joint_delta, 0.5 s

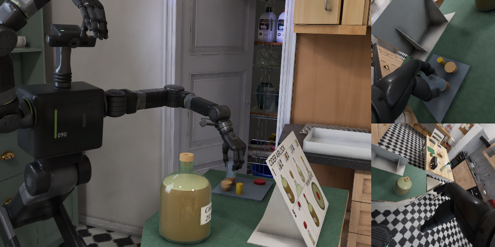R joints 154 17 -76 69 -77 115 -123, 363 -65 601, 0 0 -100, 100 0 0, 96, tips 15 -12 123, 21 106 124, 4 106 125, -13 107 122, -28 104 102. L joints 88 94 -88 100 90 -47 -1, 438 515 88, -1 0 -100, -99 11 1, 33, tips 15 -21 124, 24 -69 125, 6 -69 125, -10 -40 63, -21 -40 56. Torso joints 223. Base. Camera 1549 -791 627, -71 67 -21, 68 73 2

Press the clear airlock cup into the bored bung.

L522504544503511436500485t502483497i499510498m500509498r500500495l500499497 B500500500
